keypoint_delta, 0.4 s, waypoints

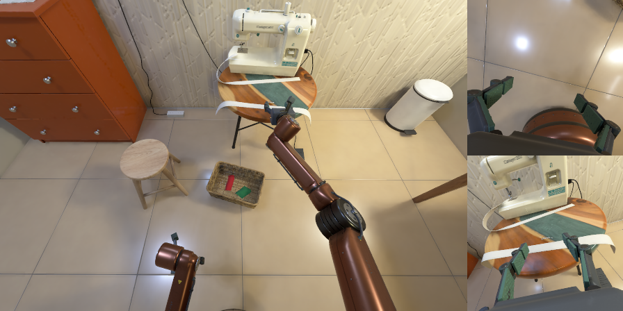R 214 649 717, 3 40 92, 100 0 -3, 85. L -221 995 58, 0 100 0, 100 0 0, 138. Camera 1276, 0 84 54, 100 0 0

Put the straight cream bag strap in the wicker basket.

R513520527516501505515501490
